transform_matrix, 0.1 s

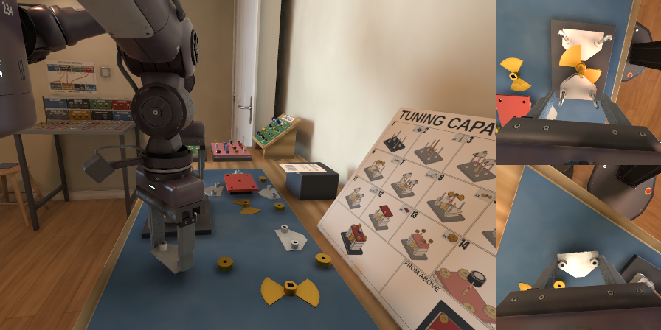R 381 -188 904, 0 0 -100, -49 87 0, 69. L 408 44 943, 0 0 -100, -99 12 0, 82. Base. Camera 380 -562 1148, 29 91 -29, 96 -29 4
right matrix: -0.873 -0.487 -0.004 0.381 -0.487 0.873 -0.001 -0.188 0.004 0.001 -1.000 0.904; gripper: 0.069
left matrix: -0.119 -0.993 -0.005 0.408 -0.993 0.119 -0.002 0.044 0.002 0.005 -1.000 0.943; gripper: 0.082
base: 0.000 0.000 0.000

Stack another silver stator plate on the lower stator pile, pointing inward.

right matrix: -0.874 -0.486 -0.003 0.380 -0.486 0.874 -0.001 -0.187 0.004 0.001 -1.000 0.956; gripper: 0.065
left matrix: -0.115 -0.993 -0.005 0.410 -0.993 0.115 -0.001 0.043 0.002 0.005 -1.000 0.974; gripper: 0.042
